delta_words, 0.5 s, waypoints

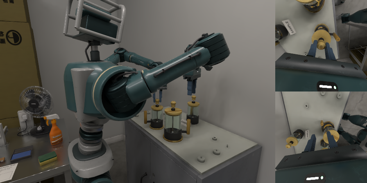R 275 205 817, 0 100 0, -65 0 -76, 37. L 117 293 975, 0 100 0, -100 0 0, 26. Base. Camera 487, -1 23 97, 100 2 0

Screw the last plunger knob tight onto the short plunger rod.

R right 1 away 1 tipaway 0 L down 8 cw 50 close 26 B500500500
